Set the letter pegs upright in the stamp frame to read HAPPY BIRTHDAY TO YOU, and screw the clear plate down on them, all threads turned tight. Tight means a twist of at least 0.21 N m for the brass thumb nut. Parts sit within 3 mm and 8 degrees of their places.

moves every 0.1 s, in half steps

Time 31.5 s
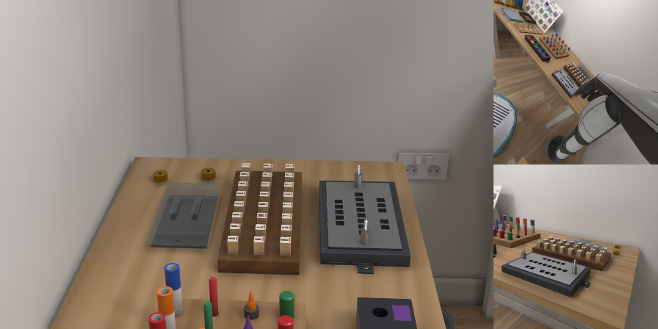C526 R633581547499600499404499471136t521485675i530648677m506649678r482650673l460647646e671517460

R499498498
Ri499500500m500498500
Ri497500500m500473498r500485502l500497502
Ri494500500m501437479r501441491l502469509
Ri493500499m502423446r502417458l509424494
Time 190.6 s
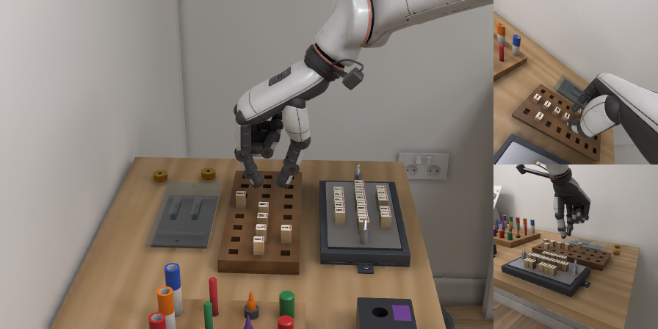C526 R507634512499600500400499508008t521546677i522587678m509562605r486557593l469556583e616540455

R400500521l501499501
R402500520
R402502520
R413508518502500503500
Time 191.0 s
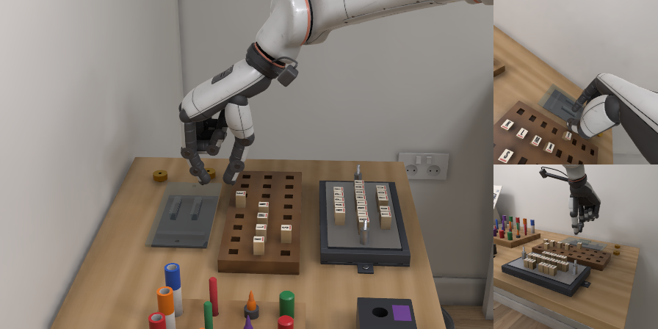C526 R483635517500600499400500508008t521546677i522587678m509562605r486557594l470556584e600547464

R429516515
R454522509
R480522505
R494516501
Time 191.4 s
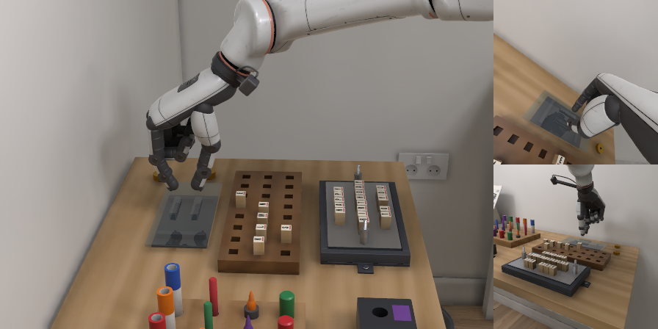C526 R472639519500600500400500507008t521546676i522587678m509562605r486557594l470556584e591553469

R500506500
hold
hold
hold
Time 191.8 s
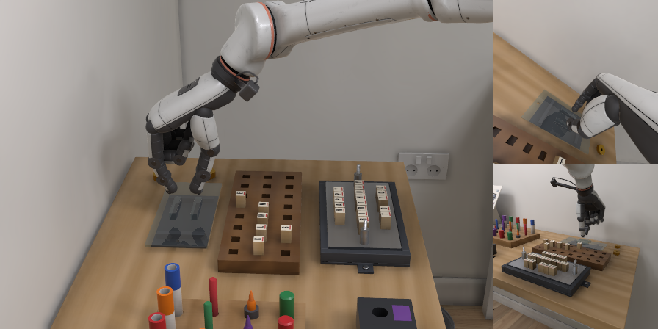C526 R471640520499600500400499507008t521546677i522587678m509562605r486557594l470556584e591553469

hold
R503498498
hold
R504496500
hold
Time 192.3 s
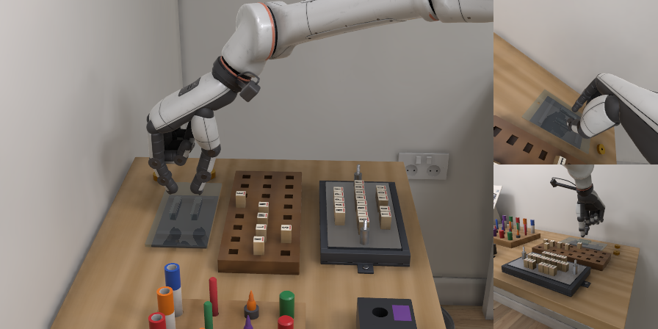C526 R472640520499600500400499508008t521546677i522587678m509562605r486557594l470556584e591553468

hold
hold
R502500499t500495500i499505500
R503504498t500489500i499511499
R502508496t500484500i499515500
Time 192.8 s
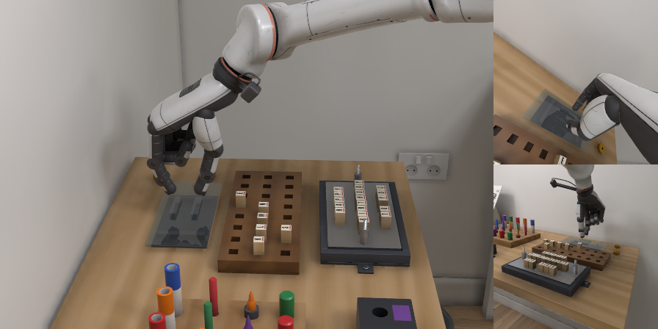C526 R472641520499600500400499508019t521539677i521594678m509562605r486557594l470556584e591553468

R502510499t500484500i500517500
R502510499i500511500
R503508498
R503508498
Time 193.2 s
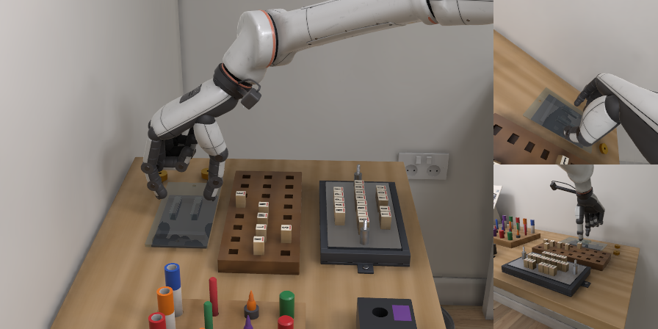C526 R472644519499600500400499508038t521526677i521608678m509562605r486557594l470556584e591553469

R502510499
R502510499
R502508499
R503508498
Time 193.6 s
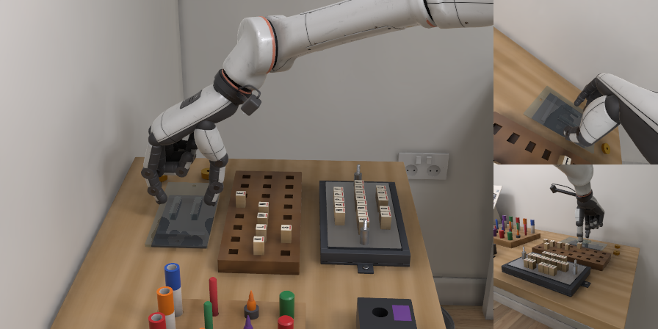C526 R472646520499600500400499508039t521525677i521608678m509562605r486557594l470556584e590553469

R503508498
R502508499
R502508499
R502508499
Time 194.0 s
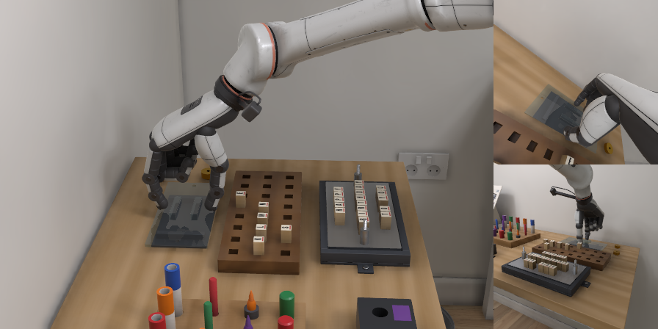C526 R472649519499600500400499508039t521525677i521608678m509562605r486557594l470556584e590554469

R502508499
R502506499
R502498499
Rt500499500
hold
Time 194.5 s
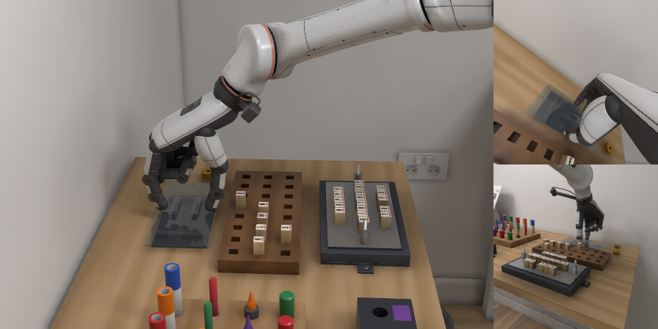C526 R472649520499600500400499508039t521525676i521608678m509562605r486557594l470556584e589554469

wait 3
Rt500504500i500497500
Rt500506500i500495500
hold
Rt500505500i500495500
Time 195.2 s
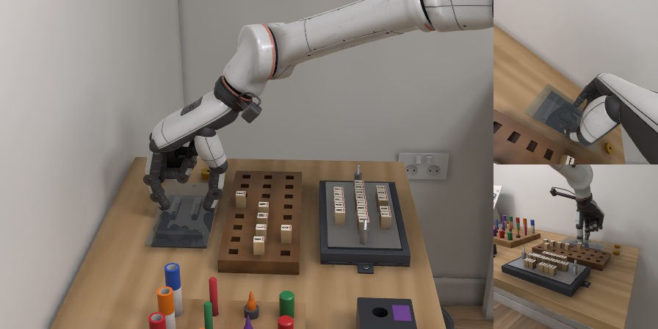C526 R472649520499600500400499508033t521529676i521604678m509562605r486557594l470556584e589554469

Rt500504500i500495500
Rt500504500i500495500
Rt500504500i500501500
Rt500504500i500501500
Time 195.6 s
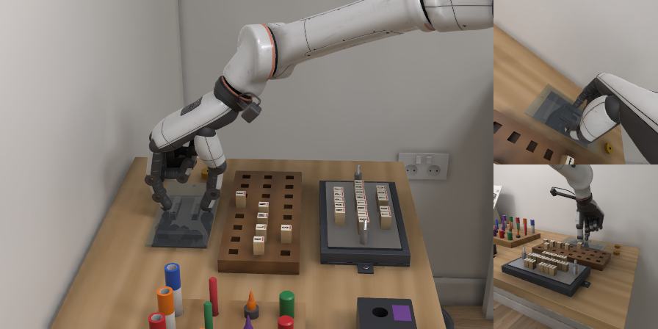C526 R472649520499600500400499508027t521533677i521602678m509562605r486557594l470556584e589554469

Rt500504500
Rt501504500
Rt500505500
Rt500504499i500494499r500500499
Rt501511497i501486497m500500496r500500496l500501497
Rt501517495i502479495m500499495l501500496
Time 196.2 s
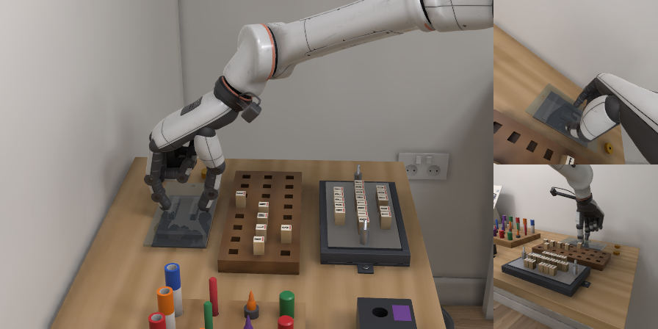C526 R472649520499600500400499508024t521537676i521602678m509562604r486557593l470556584e589554469

Rt502519495i503479495r500500496l501501496
Rm500500495r500500496l501501496
R502494499m500500496r500500496
R502486499t501518496m500500496r500501496l500501497
